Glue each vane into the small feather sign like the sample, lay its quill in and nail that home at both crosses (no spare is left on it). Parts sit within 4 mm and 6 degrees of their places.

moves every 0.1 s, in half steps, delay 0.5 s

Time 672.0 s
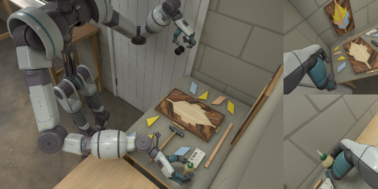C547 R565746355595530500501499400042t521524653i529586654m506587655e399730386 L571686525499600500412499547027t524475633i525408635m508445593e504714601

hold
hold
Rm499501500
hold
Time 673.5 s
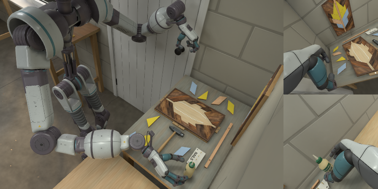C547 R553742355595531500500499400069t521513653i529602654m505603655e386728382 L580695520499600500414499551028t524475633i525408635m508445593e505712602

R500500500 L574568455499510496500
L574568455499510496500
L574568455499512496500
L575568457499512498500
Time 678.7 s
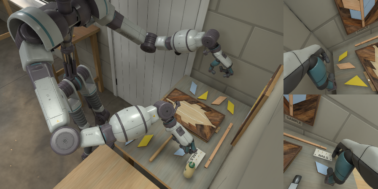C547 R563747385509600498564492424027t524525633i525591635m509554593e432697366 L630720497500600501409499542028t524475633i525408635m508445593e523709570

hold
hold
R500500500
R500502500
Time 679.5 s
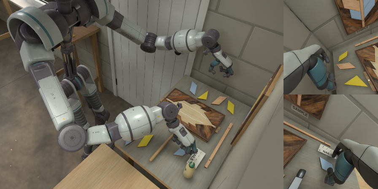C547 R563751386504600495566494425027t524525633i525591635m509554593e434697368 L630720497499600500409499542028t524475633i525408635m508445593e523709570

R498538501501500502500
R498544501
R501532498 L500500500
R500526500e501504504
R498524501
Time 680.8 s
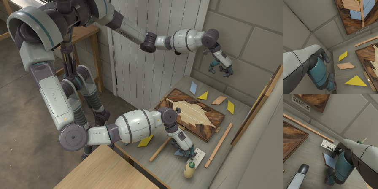C547 R563761386504600495566493425027t524525633i525591635m509554593e434701370 L629720497500600500409499542028t524475633i525408635m508445593e522709570

R498498501t500504500i500495500
Rt500502500i500495500
Rt500498499i500498499
Rt501502498i501495498m500500497
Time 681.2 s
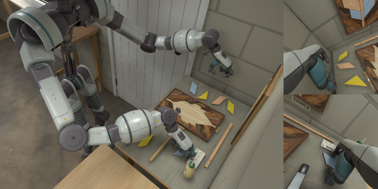C547 R563760386504600495566494425026t524526633i525591635m509554593e434700370 L630720497499600501409499542028t524475633i525408635m508445593e523709570

Rt501507497i501492497m500499496
Rt501509497i501492497m500500496
Rt500510497i502489496m500500496
Rt500510497m500500496
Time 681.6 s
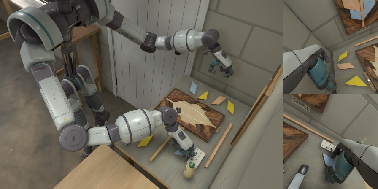C547 R563760386503600496566495425019t524530634i525584635m509554593e434700370 L630720497500600500409499542028t524475633i525408635m508445593e522709570

Rm500500496
Rm500500496
R502496501
R506478507500502500500m500500496
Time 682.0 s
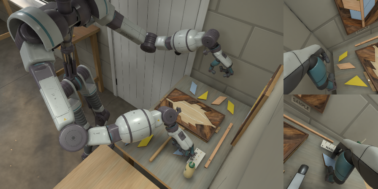C547 R563760386503600496566495425018t525530633i525584635m509554588e434700370 L630720497500600500409499542028t524475633i525408635m508445593e522709570

R516458518500504500500
R538460545500512500500e555492530
R558476570500520500500m500502498e584498558
R565488587498522501500e594504576
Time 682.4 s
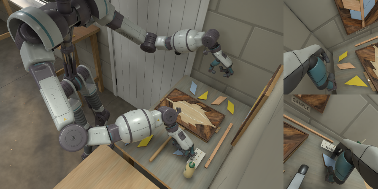C547 R563760386503600496566495425018t524530634i526584635m509554583e434700370 L630720497500600500409499542028t524475633i525408635m508445593e522709570

R561490594498520501500e591504581
R547492601498518501500e578506581
R527496605498518501500e563508579
R514498609500516500500e552512576
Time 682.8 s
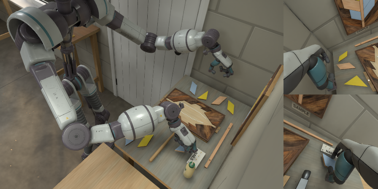C547 R569753393503600496562495421018t524530634i526584635m509554580e444699376 L629719497500600501409499542028t524475633i525408635m508445593e522709570

R506498611500516500500e546512576
R500502611498518501500e540514580
R496502612498520501500e537512583
R491502611500518500500e533512584
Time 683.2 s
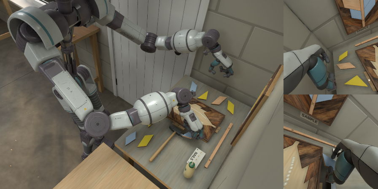C547 R580751413502600495549495413019t524530634i526584635m509556578e461700393 L630720497499600501409499542028t524475633i525408635m508445593e523709570

R487502610500518500500e534498573
R484502609500516500500e544476558
R485502603501516502500e548460548
R487504583501512502500e541462540
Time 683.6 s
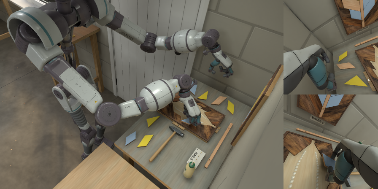C547 R580751437502600495537494407019t524530634i526584635m509556578e469703410 L630720497499600501409499542028t524475633i525408635m508445593e523709570

R490502559501508502500e529472529
R495502531501504502500e515486516
Re506494507
hold
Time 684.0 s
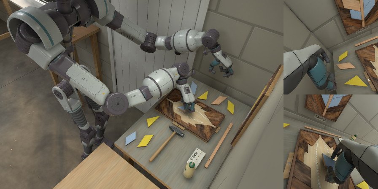C547 R577751461502600494525494403019t524530634i526584635m509556578e477700423 L630720497500600501409499542028t524475633i525408635m508445593e522709570

hold
hold
hold
R500508500e501498498
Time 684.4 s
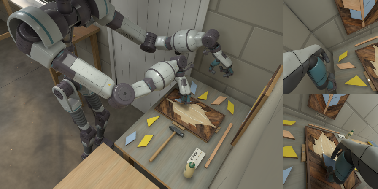C547 R575752472501600494520494402019t524530634i526584635m509556578e481696428 L630720497499600501409499542028t524475633i525408635m508445593e522709570

R498518499502502499500e503496495
R497520497e503494495
R499514498e505490496
R501508502e508486498
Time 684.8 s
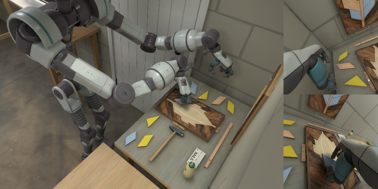C547 R575752471501600494520494402019t524530634i526584635m509556578e481696428 L630720497499600501409499542028t524475633i525408635m508445593e522709570

R500504506e508488500
R504502505e511486501
R506502505t501508497i501492498e511484503
R505500503t500503499i500497499
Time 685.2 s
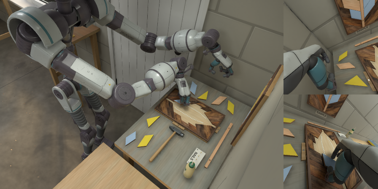C547 R575755471501600495519495402019t524530634i526584635m509556578e482694427 L630720497500600500409499542028t524475633i525408635m508445593e522709570

Rt500499500i500500499
Ri500501499
Rt500498500i500501500
Rt500498500i500501500
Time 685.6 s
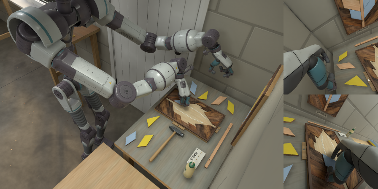C547 R575756472501600495519495402019t524530634i526584635m509556578e484691427 L630720497499600501409499542028t524475633i525408635m508445593e522709570

Rt500496500i500503500
Rt500495500i499506500m500499504
Rt500497500m500498509
Rm500498509
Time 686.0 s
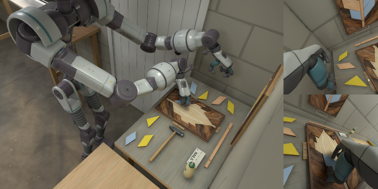C547 R576756472501600495519495402020t524530634i525585635m509556578e484691427 L630720497499600501409499542028t524475633i525408635m508445593e522709570

Rm500500508
Rm500500506
hold
hold
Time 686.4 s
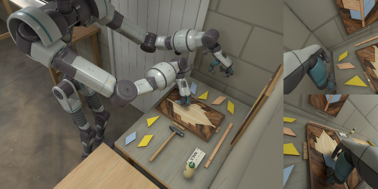C547 R576756472501600495519495402027t524525634i525590635m509555581e484691427 L630720497500600500409499542028t524475633i525408635m508445593e522709570

R495478491e507478481 L508520493500506500500
R489458478500498500500m500500501e512456455 L516542485500514500500
R476464449500494500500e501446418 L524562476500522500500
R460488422501488502500e477464394 L529574471500526500500
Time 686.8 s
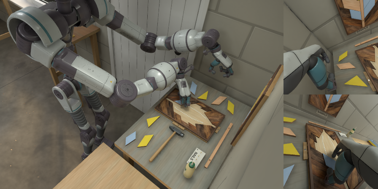C547 R576756472501600495519495402028t524525634i525591635m509554591e484691427 L630720497499600500409499542028t524475633i525408635m508445593e522709570

R451500404503486503500e458482385 L530578468499526498500
R448500401503486503500e445488387 L530574468499526498500
R444498404502488501500e439490393 L529574472499526498500
R440498411502488501500e434490399 L527570473498524499500
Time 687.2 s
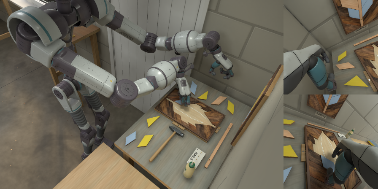C547 R574750469502600495520494402028t524525634i525591635m509554593e485684418 L632726495499600501412499548028t524475633i525408635m508445593e523709568

R430500421501488502500e430490406 L523556479498520499500
R422502427501488502500e426490412 L516540485499514498500
R415502433501490502500e423490416 L508518491499508498500
R411502439501492502500e420490421
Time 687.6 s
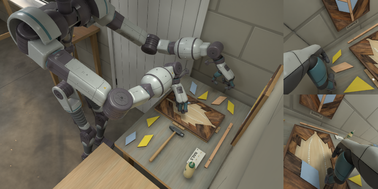C547 R564750449501600496530495405028t524525634i525591635m509554593e474681393 L638742489499600501424499564028t524475633i525408635m508445593e525708561

R409502446502488501500e416488427
R408500450502486501500e410482429
R405502453501486502500e407482434
R401506456501486504500e407482440
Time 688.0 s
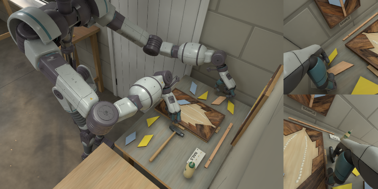C547 R549750432502600496538496408028t524525634i525591635m509554593e459679374 L643753484499600500433499574028t524475633i525408635m508445593e528706555

R402504458501486504500e404480443
R403502460501486502500e401478448
R400504465502486501500e391490457
R405504468502488501500
